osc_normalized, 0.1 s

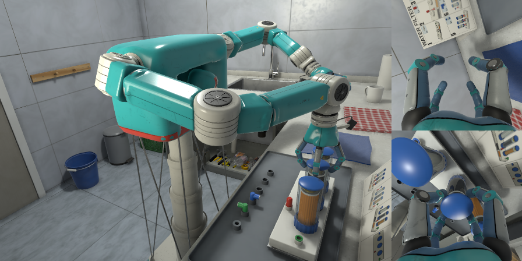R 516 -51 174, 0 1 -100, 8 -100 -1, 51, tips 0 -32 122, 32 0 122, 0 32 123, -32 0 123. L 501 336 263, 75 -33 -57, -66 -39 -64, 62, tips 0 37 123, 38 0 123, 0 -38 123, -38 0 123. Base. Camera 603 -714 566, -54 74 -40, 82 56 -7

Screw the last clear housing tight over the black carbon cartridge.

[0.000, 0.000, 0.000, -0.001, 0.005, -0.101, 0.43, 0.000, 0.000, 0.000, 0.000, 0.000, 0.000, 0.000, 0.000, 0.000, 0.000, 0.000, 0.000, 0.000, 0.000, 0.000, 0.000, 0.000, 0.000, 0.02, 0.000, 0.000, 0.000, 0.000, 0.000, 0.000, 0.000, 0.000, 0.000, 0.000, 0.000, 0.000, 0.000, 0.000, 0.000]
